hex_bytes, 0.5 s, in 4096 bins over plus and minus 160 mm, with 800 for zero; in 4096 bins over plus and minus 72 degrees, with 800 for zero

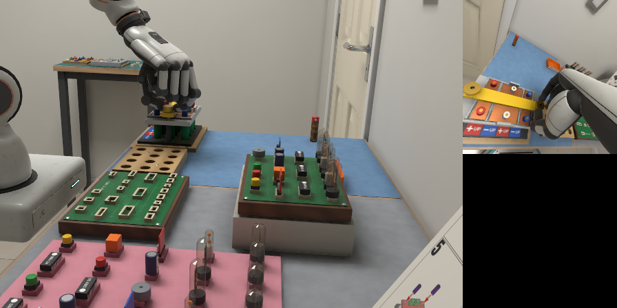R -136 251 1078, -1 100 -1, 92 1 -39, 10, tips 24 44 154, 25 89 157, 9 62 105, -14 57 94, -30 56 84. Base. Camera 338, 1 31 95, 100 -4 0

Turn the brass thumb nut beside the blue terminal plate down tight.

8047FA7FA7FD802AC4FFF80F83A7DE8177B67D78057FA7C18017FF7D480680F7CF800800800
